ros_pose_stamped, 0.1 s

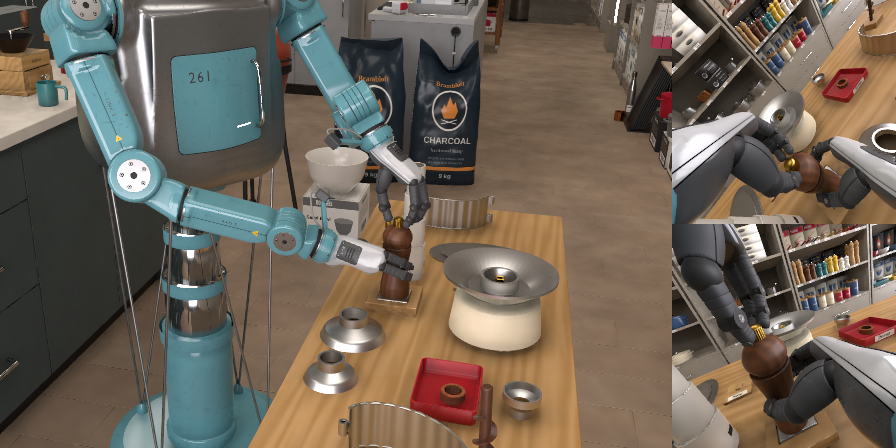R 492 134 861, 2 87 -49, 100 -1 2, 38, tips 16 21 124, 21 72 125, 4 74 125. L 493 135 957, 1 -1 -100, -95 -30 0, 25, tips 15 -26 124, 24 -67 125, 6 -67 125. Base. Camera 1386 -862 1490, -67 63 -38, 68 73 2
right_pose: {position: {x: 0.4923, y: 0.1341, z: 0.8614}, orientation: {x: -0.612, y: -0.610, z: -0.365, w: 0.348}}
right_gripper: {position: 0.0376}
right_thumb: {thumb_x: 0.0156, thumb_y: 0.0206, thumb_z: 0.1240}
right_index: {index_x: 0.0212, index_y: 0.0722, index_z: 0.1254}
right_middle: {middle_x: 0.0045, middle_y: 0.0740, middle_z: 0.1251}
left_pose: {position: {x: 0.4930, y: 0.1354, z: 0.9572}, orientation: {x: 0.806, y: -0.592, z: 0.005, w: 0.002}}
left_gripper: {position: 0.0253}
left_thumb: {thumb_x: 0.0150, thumb_y: -0.0263, thumb_z: 0.1239}
left_index: {index_x: 0.0241, index_y: -0.0666, index_z: 0.1248}
left_middle: {middle_x: 0.0064, middle_y: -0.0666, middle_z: 0.1250}
base: {forward: 0.0000, left: 0.0000, turn_left: 0.000}

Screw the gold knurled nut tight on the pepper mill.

right_pose: {position: {x: 0.4923, y: 0.1340, z: 0.8615}, orientation: {x: -0.612, y: -0.610, z: -0.365, w: 0.348}}
right_gripper: {position: 0.0228}
right_thumb: {thumb_x: 0.0170, thumb_y: 0.0404, thumb_z: 0.1191}
right_index: {index_x: 0.0207, index_y: 0.0610, index_z: 0.1230}
right_middle: {middle_x: 0.0049, middle_y: 0.0654, middle_z: 0.1226}
left_pose: {position: {x: 0.4928, y: 0.1347, z: 0.9567}, orientation: {x: 0.914, y: -0.405, z: -0.001, w: 0.000}}
left_gripper: {position: 0.0251}
left_thumb: {thumb_x: 0.0151, thumb_y: -0.0264, thumb_z: 0.1239}
left_index: {index_x: 0.0240, index_y: -0.0659, index_z: 0.1248}
left_middle: {middle_x: 0.0063, middle_y: -0.0662, middle_z: 0.1249}
base: {forward: 0.0002, left: -0.0002, turn_left: 0.000}
